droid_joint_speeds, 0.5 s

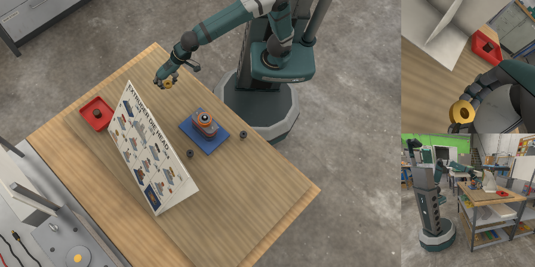R joints 65 10 99 34 1, 314 -496 883, 1 0 -100, 42 -91 0, 31, tips 15 22 124, 22 68 125, 4 68 125. Torso joints 356. Base. Camera 1072 -354 2137, -39 0 -92, -3 100 1

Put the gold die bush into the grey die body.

[-0.28, -0.28, 0.11, 0.18, 0.03, 0.83, 0.000, 0.000, 0.000, 0.000, 0.000, 0.000, 0.000, 0.000, 0.000, 0.000, 0.000, 0.000, 0.000]
